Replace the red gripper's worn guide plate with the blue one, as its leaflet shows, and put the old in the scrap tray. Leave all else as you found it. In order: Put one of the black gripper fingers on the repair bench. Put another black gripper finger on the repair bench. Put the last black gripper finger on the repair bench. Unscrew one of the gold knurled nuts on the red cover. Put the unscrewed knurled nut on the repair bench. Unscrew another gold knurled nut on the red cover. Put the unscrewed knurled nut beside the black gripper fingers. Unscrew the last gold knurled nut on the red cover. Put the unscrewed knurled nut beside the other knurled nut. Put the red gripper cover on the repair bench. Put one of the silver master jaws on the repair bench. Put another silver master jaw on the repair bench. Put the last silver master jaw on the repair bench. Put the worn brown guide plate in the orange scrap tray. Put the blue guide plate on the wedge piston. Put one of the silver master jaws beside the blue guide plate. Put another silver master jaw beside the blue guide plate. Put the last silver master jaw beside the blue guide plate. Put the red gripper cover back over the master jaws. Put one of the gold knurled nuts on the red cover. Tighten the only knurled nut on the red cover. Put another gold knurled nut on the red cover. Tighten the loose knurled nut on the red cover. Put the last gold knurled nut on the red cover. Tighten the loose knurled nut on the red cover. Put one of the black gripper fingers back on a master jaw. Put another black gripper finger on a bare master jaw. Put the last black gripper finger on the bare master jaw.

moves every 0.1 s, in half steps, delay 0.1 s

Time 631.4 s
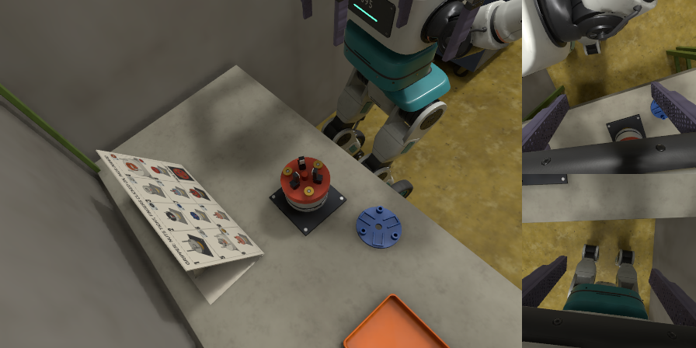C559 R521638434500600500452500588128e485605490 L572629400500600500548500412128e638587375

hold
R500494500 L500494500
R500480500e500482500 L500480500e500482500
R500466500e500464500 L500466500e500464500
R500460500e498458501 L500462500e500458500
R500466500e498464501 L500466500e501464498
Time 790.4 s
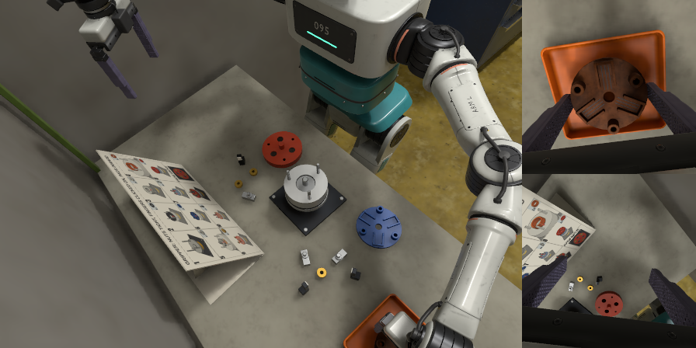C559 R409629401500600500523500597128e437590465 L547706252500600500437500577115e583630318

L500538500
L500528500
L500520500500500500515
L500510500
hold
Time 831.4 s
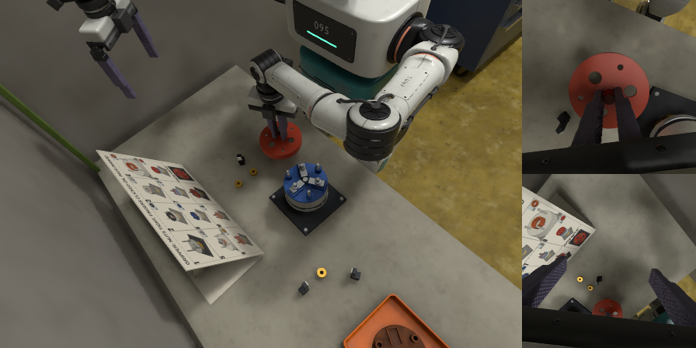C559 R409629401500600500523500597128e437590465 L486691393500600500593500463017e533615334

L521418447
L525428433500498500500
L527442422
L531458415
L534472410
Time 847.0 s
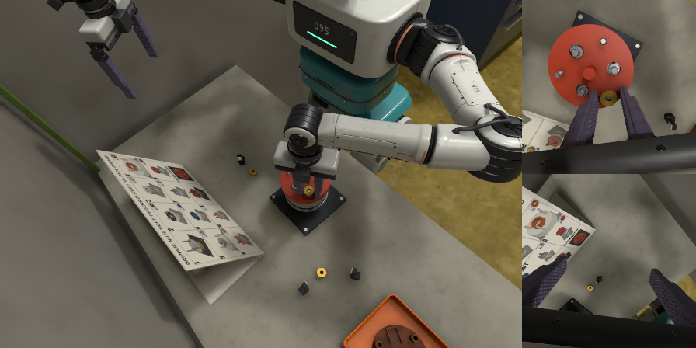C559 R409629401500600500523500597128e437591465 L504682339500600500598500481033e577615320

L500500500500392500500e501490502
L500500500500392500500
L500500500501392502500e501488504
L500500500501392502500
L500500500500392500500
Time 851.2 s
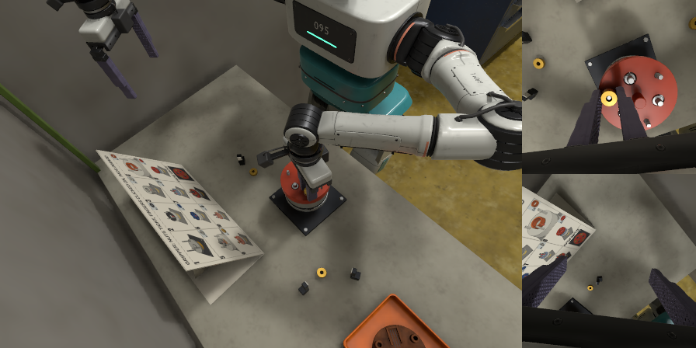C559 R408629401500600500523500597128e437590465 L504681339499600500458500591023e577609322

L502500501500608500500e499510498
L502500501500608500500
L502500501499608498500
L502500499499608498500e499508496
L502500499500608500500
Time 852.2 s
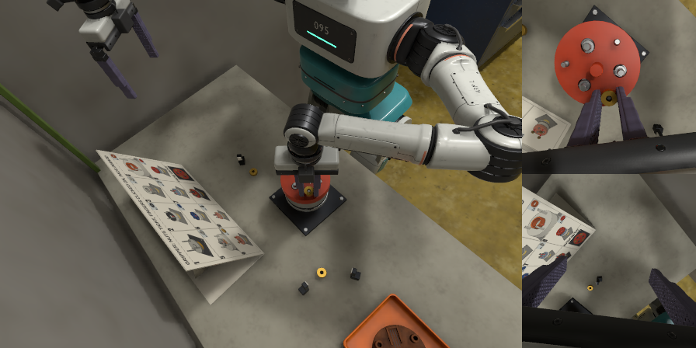C559 R408629401500600500523500597128e437590465 L504682339500600500598500482023e577615320

L502502499500608500500
L500502500500608500500
L500502500500608500500e498506499
L500502500500608500500
L500502500500606500500
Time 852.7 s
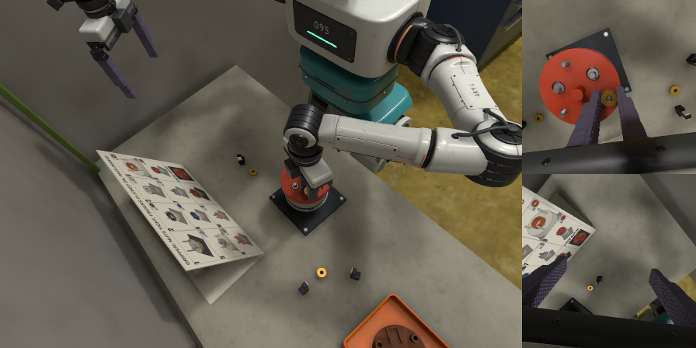C559 R409629401500600500523500597128e437590465 L504682339500600500544500410023e577618319

L500502500500572500500
hold
L500500500500504500500
hold
L500500500500500500514
L500500500500500500510
hold
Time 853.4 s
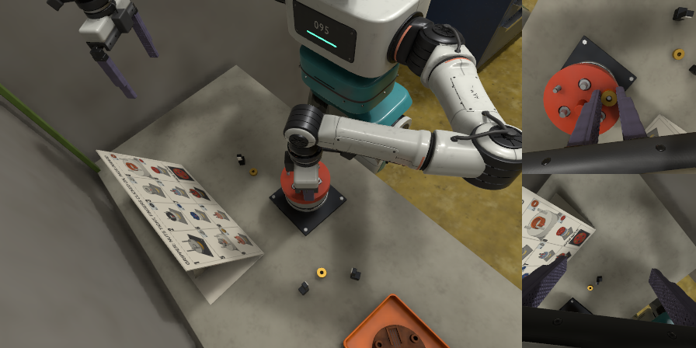C559 R409629401500600500523500597128e437590465 L504682339500600500492500400023e576619319

hold
hold
hold
L500500500500496500500
L500500500500462500500e501492502
L500500500500420500500
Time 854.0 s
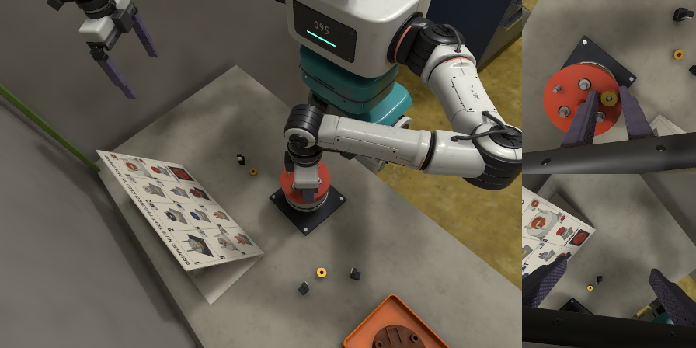C559 R409629401500600500523500597128e437590465 L504682339500600500493500400033e576619319

L500500500500398500500
L500500500500392500500e499490502
L500500500500392500500
L501500502500392500500e503486503
L501500502500392500500
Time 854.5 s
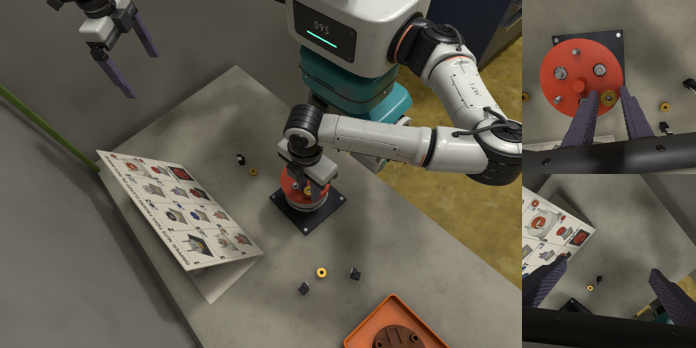C559 R409629401500600500523500597128e437590465 L504682339500600500575500434033e577617320

L500500500500392500500
L499500498500392500500
L499500498500392500500e501490502
L500500500500392500500
L501500502500392500500
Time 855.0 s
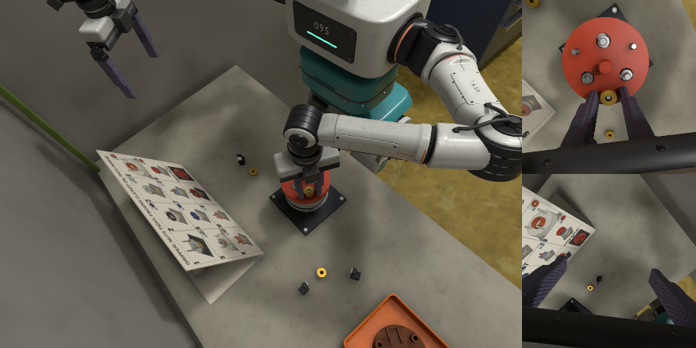C559 R409629401500600500523500597128e437590465 L504682339500600500598500522033e577614320

L500500500500392500500e503486503
L500500500500392500500
L500500500498392501500
L500500500498392501500
L500500500500392500500e501488504
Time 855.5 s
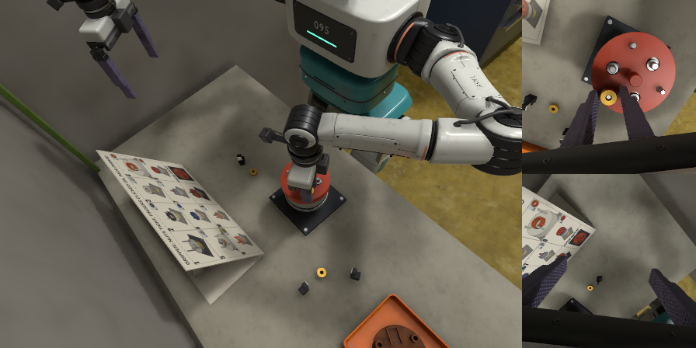C559 R409629401500600500523500597128e437590465 L504682339500600500520500598033e577611321

L500500500500392500500
L498500501500392500500e502484506
L500500500500392500500
L500498500498392501500
L500500500498392501500
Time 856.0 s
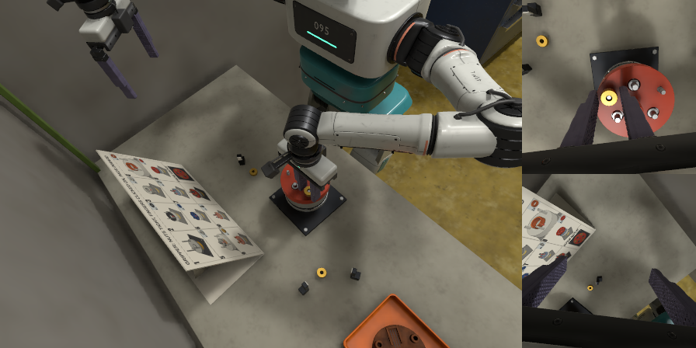C559 R408629401500600500523500597128e437591465 L504682339500600500426500567033e577608322

L500500500500392500500e502482506
L500500500500392500500
L500500500500392500500
L500500500500392500500
L500500500500392500500e500482508
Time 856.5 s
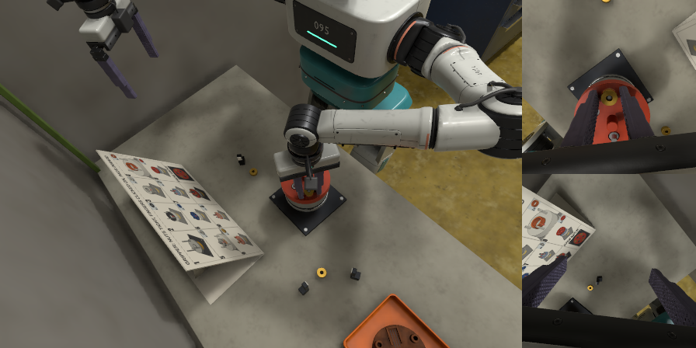C559 R409629401500600500523500597128e437590465 L504682339500600500405500470033e577604324

L500500500500396500500
L500500500500430500500
L500500500500472500500
hold
L500500500500502500467
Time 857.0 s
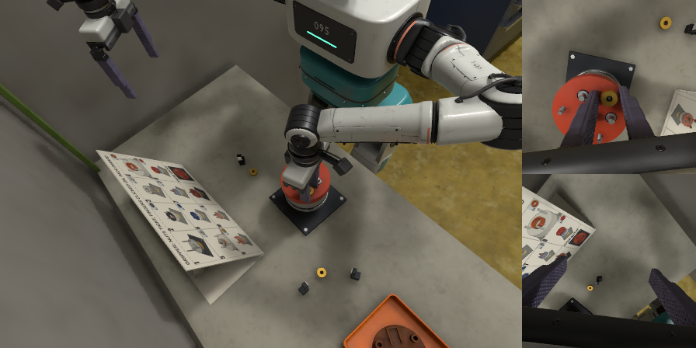C559 R409629401500600500523500597128e437591465 L504682339500600500450500413033e577601325

hold
hold
hold
hold
hold
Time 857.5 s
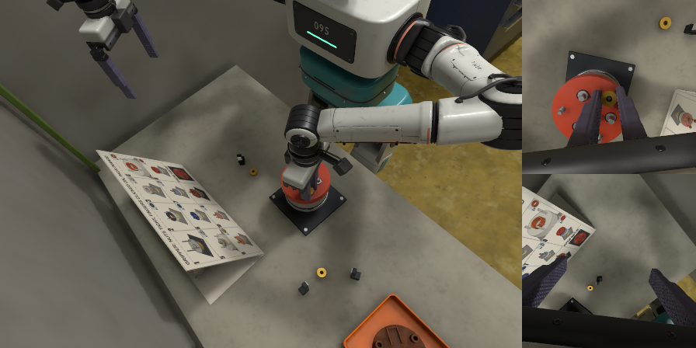C559 R409629401500600500523500597128e437591465 L504682339500600500449500414023e577601325

L501500502500502500500
L501500502500536500500
L501500502500582500500
L501500502500604500500e500512494
L501500502500608500500
L501500502500610500500
